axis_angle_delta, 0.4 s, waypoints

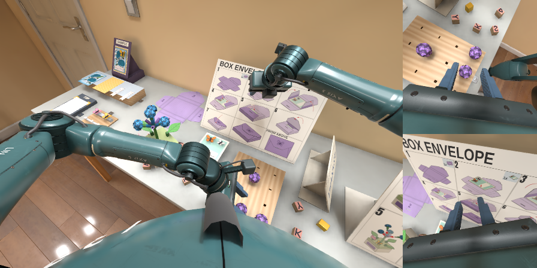R 636 -148 230, 63 5 -78, 8 -100 0, 32. L 285 -85 112, -8 -60 -79, -99 15 -2, 46. Base. Head 5 48. Camera 108 7 571, 67 6 -74, 9 -100 0

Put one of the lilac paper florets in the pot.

right position: 0.0 0.0 0.0
left position: -1.3 -2.6 -2.4; rotation: -0.85 0.41 -0.32 3.1
